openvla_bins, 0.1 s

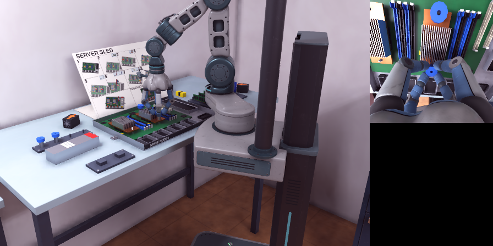R -107 -50 1451, 0 92 39, 99 -5 11, 21, tips 0 -19 157, 20 0 157, 0 21 157, -20 0 158. Base. Camera 584, 0 -92 -39

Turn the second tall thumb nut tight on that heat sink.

128 128 128 128 122 126 12 128 124 130 134 128 130 128 134 130 122 128 130 128 128 128
